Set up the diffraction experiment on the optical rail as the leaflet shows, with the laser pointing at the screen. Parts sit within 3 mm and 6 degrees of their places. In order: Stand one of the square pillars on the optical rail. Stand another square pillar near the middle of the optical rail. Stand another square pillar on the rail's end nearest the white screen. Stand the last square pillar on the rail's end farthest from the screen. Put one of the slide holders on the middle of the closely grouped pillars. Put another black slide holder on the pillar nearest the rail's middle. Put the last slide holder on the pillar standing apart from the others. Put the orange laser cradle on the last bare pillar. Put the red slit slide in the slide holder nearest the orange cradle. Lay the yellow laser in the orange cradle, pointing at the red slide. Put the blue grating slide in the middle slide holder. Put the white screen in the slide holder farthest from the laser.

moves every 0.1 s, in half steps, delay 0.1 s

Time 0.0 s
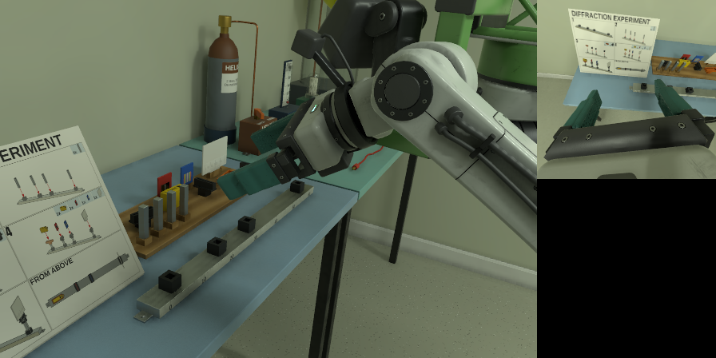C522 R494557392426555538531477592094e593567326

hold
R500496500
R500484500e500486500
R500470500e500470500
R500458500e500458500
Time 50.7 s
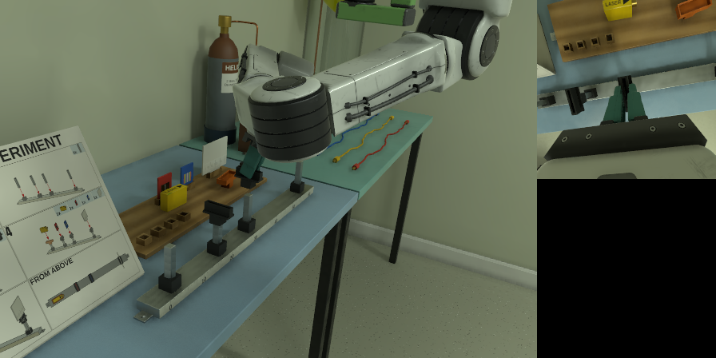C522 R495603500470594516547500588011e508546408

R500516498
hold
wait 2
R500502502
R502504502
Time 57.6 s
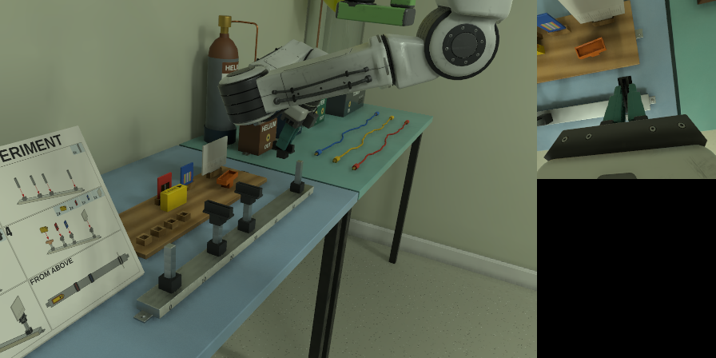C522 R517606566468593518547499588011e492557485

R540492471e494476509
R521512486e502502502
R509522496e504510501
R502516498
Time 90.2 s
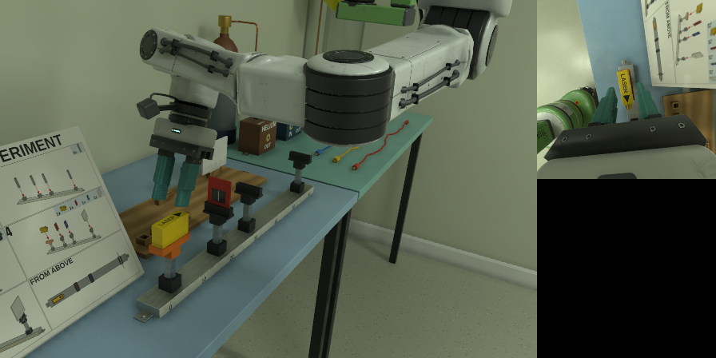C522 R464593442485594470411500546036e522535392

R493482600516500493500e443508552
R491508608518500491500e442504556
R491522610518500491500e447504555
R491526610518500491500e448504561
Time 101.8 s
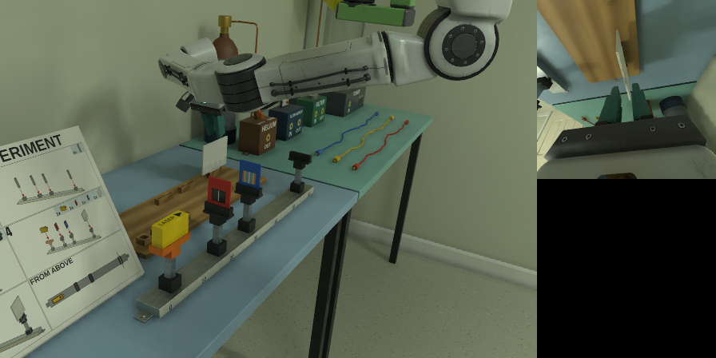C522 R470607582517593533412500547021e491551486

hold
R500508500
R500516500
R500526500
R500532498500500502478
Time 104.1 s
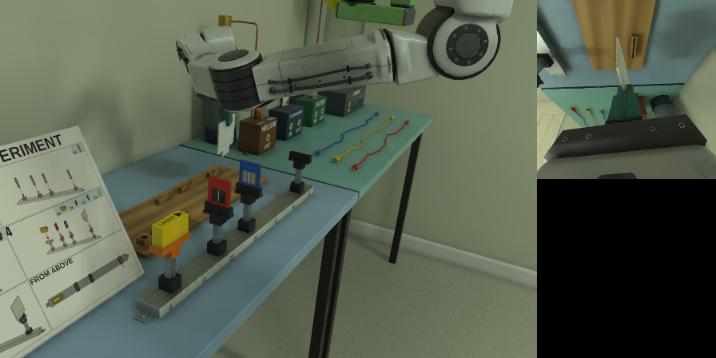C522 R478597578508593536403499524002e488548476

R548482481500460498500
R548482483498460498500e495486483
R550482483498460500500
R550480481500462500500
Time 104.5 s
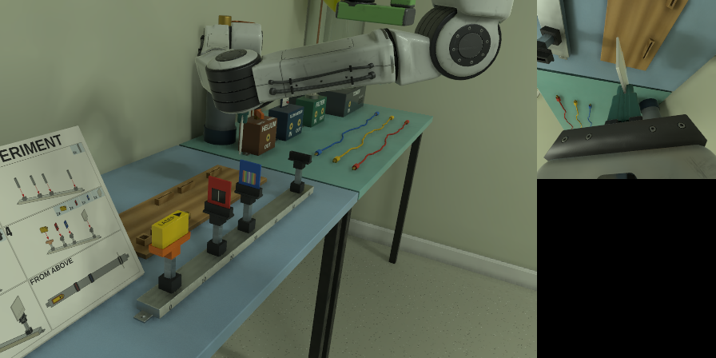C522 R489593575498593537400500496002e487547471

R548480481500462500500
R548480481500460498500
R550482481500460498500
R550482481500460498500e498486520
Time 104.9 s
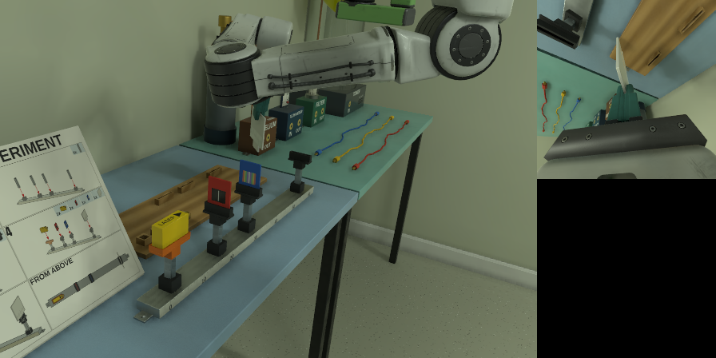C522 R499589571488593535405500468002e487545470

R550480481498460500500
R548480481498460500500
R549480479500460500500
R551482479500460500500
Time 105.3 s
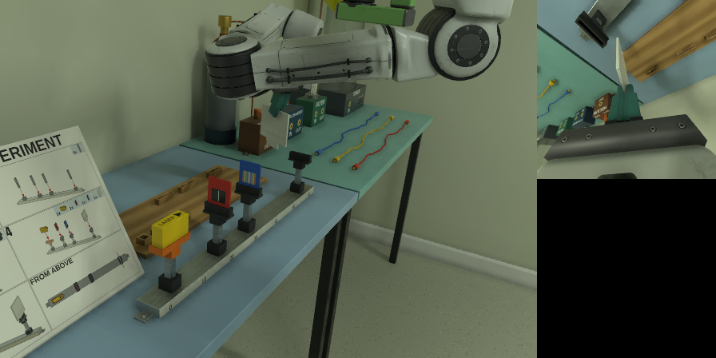C522 R510585566478593530419500442002e487542475

R551482479500462500500e502474543
R551482479500462500500e499446547
R549484479500462500500e499434547
R539496485500468498500e504446542
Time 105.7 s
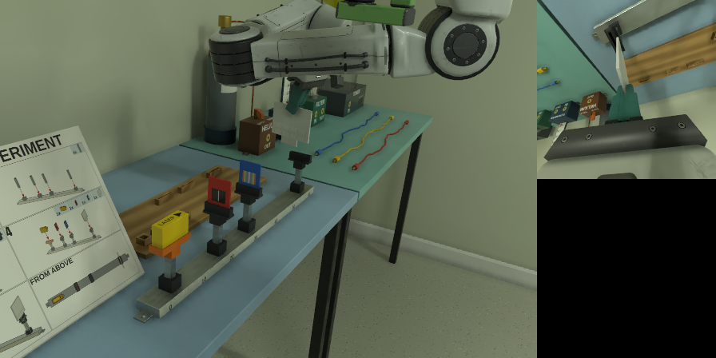C522 R520582562470593523438500421002e487537484

R529510489500476498500e503458529
R516522493
R507524497
R502516498
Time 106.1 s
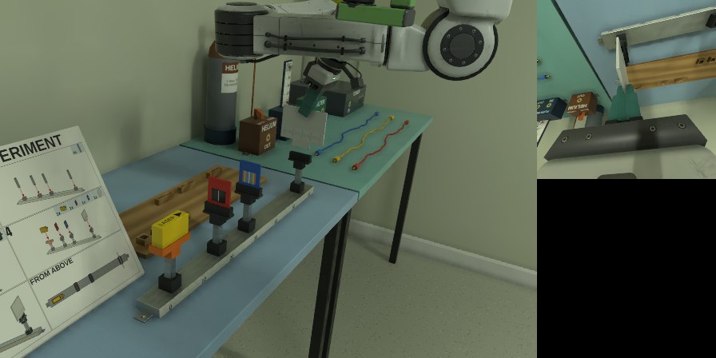C522 R527583559467593518453500412002e487528490

hold
hold
hold
R498500500
R498502502
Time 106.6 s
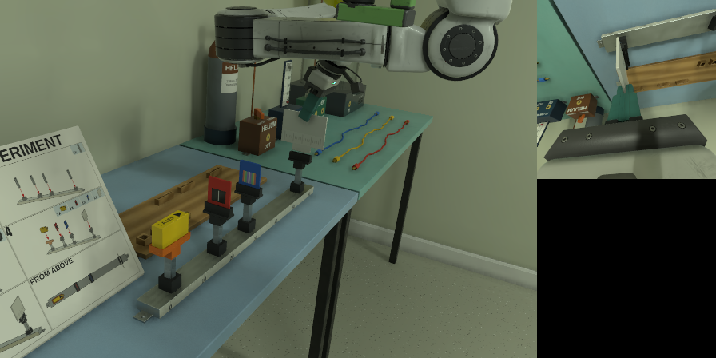C522 R527585559467593518453500412002e488530490

R498506502498500500500
R500508500
R500510500
R500510500
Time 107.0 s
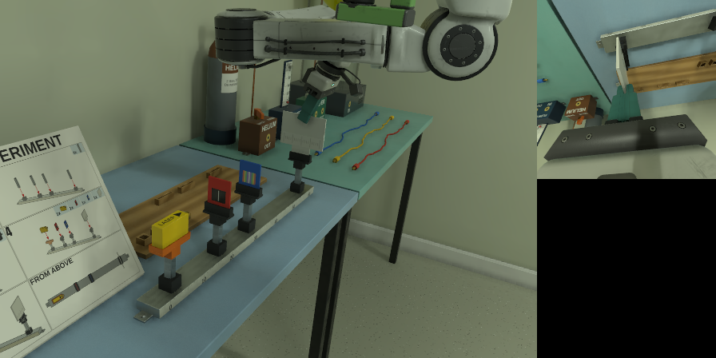C522 R526587559468593517453500412002e488531490

R500510500
R500510500
R502510500
R502510500
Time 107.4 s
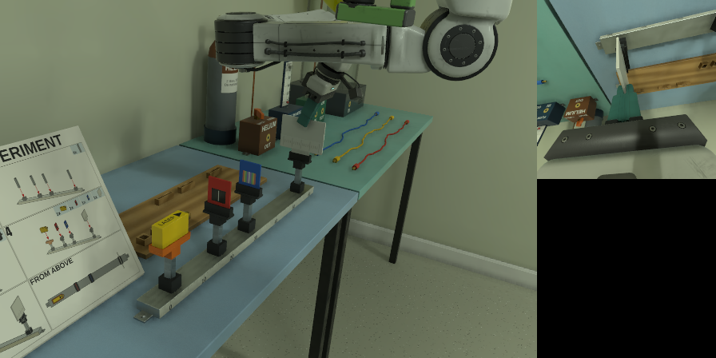C522 R526589559468593517453500412002e488532490

R502508500
R500504500
hold
hold
hold
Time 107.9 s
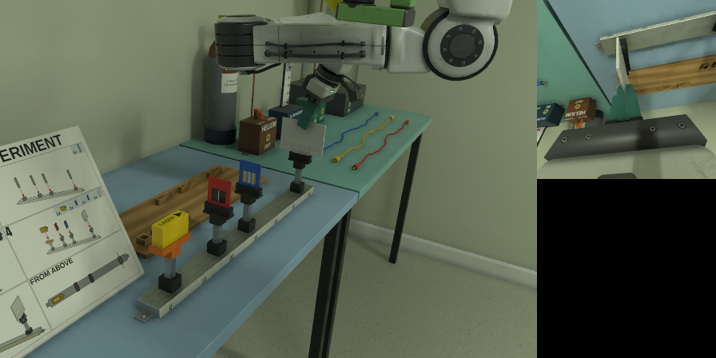C522 R526591559468593517453500412002e488533490

hold
hold
R500502500
hold
hold
R500500500
hold
hold
hold
R500500500500500500510
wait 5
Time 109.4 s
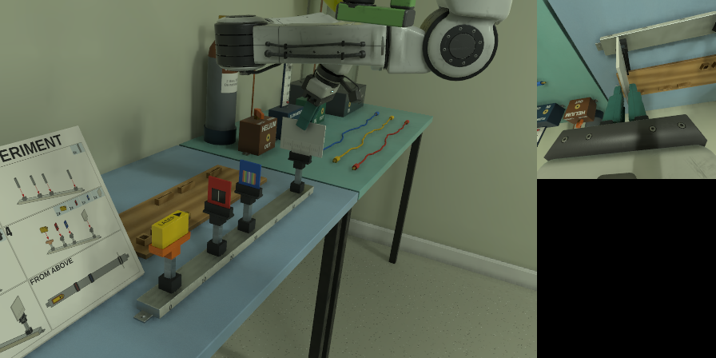C522 R526591559468593517453500412012e488533490

R500494500500500500540
R502486498500500500540
R507474495500500500540
R514458492500500500540e500470508
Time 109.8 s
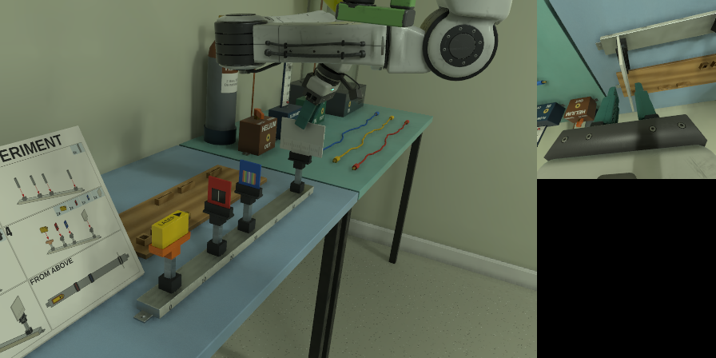C522 R527589559468593517453500412035e488533490

R520446490500500500540e498442510
R525442486500500500540e501434515
R525448488500500500536e505446515
R518462491e504460509
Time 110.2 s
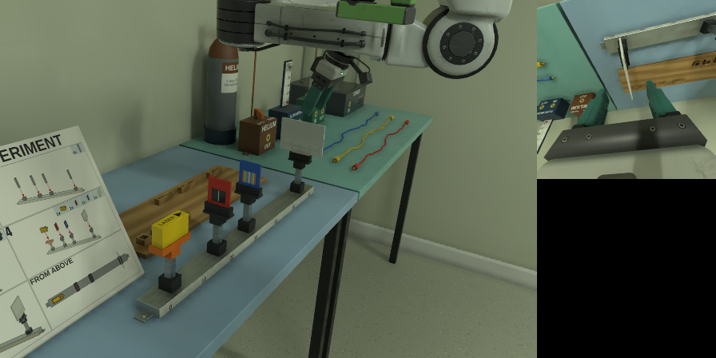C522 R531578557468593517453500412071e488523492

R511474494e502468502
hold
hold
hold
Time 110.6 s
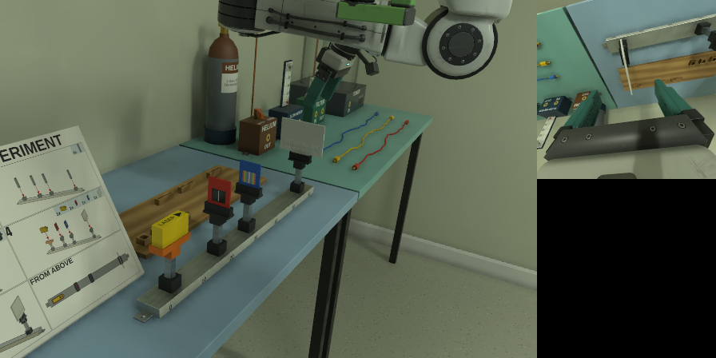C522 R533573556468593517453500412093e488516493

hold
hold
hold
hold
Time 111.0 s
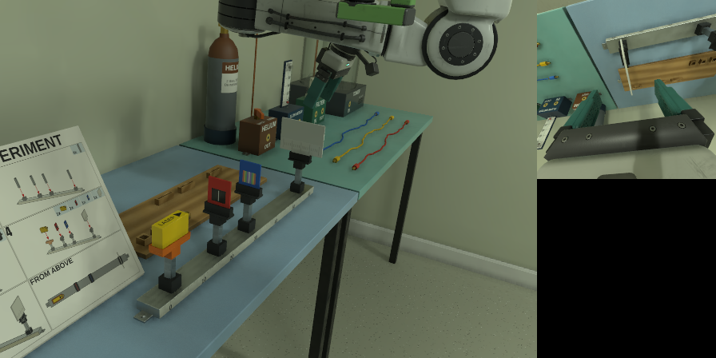C522 R533574556468593517453500412093e488516493

hold
hold
hold
hold
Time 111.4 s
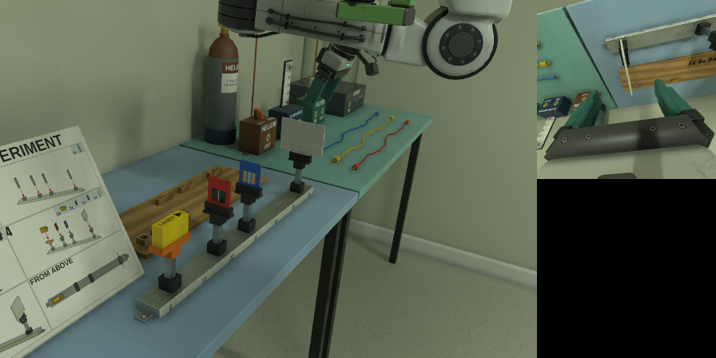C522 R533574556468593517453500412093e488517493

done
